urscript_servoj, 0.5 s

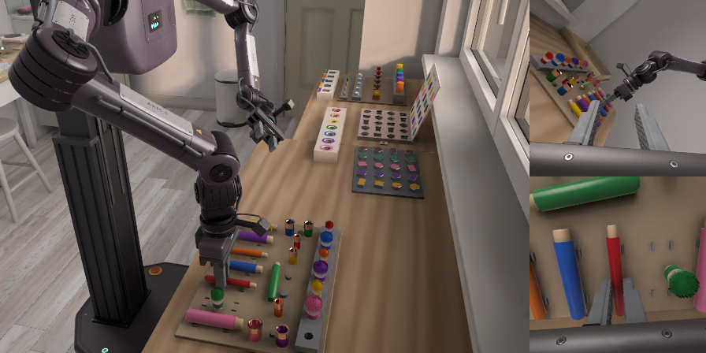R joints 76 68 -117 100 -51 -12 120, 375 -357 29, 1 0 -100, 0 -100 0, 12. L joints 45 53 -113 94 39 40 -78, 376 44 148, 25 -97 7, -66 -12 74, 40. Torso joints 792. Base. Camera 626 -1067 692, -19 85 -50, 98 22 0
servoj([1.3188, 1.1819, -2.0373, 1.7523, -0.8837, -0.2153, 2.0893]) # right
rq_move(227) # right
servoj([0.7800, 0.9219, -1.9771, 1.6488, 0.6787, 0.7068, -1.3651]) # left
rq_move(161) # left
set_torso([0.792])
set_base([0.000, 0.000, 0.0000])

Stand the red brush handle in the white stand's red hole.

servoj([1.3750, 1.2326, -2.0039, 1.9535, -0.8860, -0.2609, 2.0347]) # right
rq_move(255) # right
servoj([0.7707, 0.8943, -1.9689, 1.6260, 0.6786, 0.7000, -1.3628]) # left
rq_move(182) # left
